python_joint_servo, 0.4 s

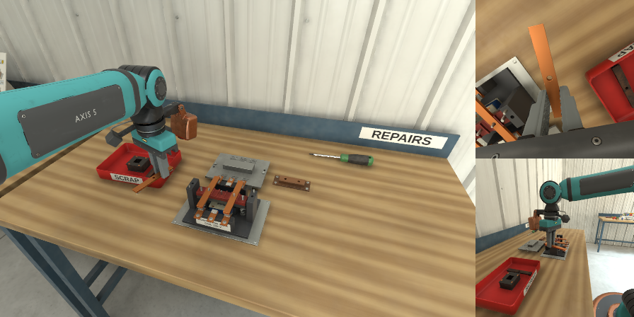R joints -8 -10 109 1 80 25, 551 72 111, 0 1 -100, 29 96 1, 15. Base. Camera 146 -290 515, 76 28 -59, 34 -94 -2
arm.servo_j([-0.141, -0.169, 1.908, 0.011, 1.399, 0.432])
arm.gripper.move(0.015)
base.move(0.000, 0.000, 0.000)

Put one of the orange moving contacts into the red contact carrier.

arm.servo_j([0.095, -0.127, 1.845, 0.001, 1.421, -0.043])
arm.gripper.move(0.000)
